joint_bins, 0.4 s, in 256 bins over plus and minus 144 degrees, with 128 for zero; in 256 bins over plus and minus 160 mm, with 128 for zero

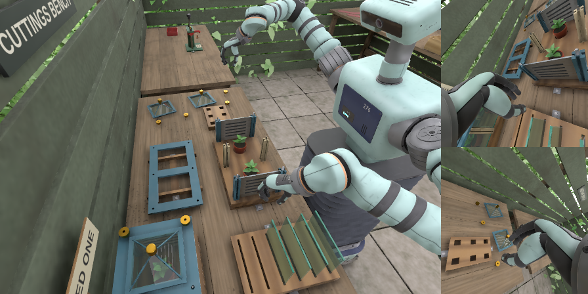R joints 147 97 -118 116 -133 107 -128, 476 -381 292, 0 0 -100, 71 -70 0, 29, tips 13 19 104, 20 60 105, 6 60 105. L joints 70 84 -46 119 107 -71 36, 499 227 180, 1 1 -100, -79 61 -1, 20, tips 13 -23 105, 20 -56 105, 6 -56 105. Torso joints 196. Base. Camera 700 526 690, -14 -71 -69, -98 20 -1

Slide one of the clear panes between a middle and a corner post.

128 128 128 128 128 128 128 91 128 128 128 128 128 128 128 128 128 126 134 127 129 122 129 141 64 128 128 128 128 128 128 128 128 128 128 128 128 128
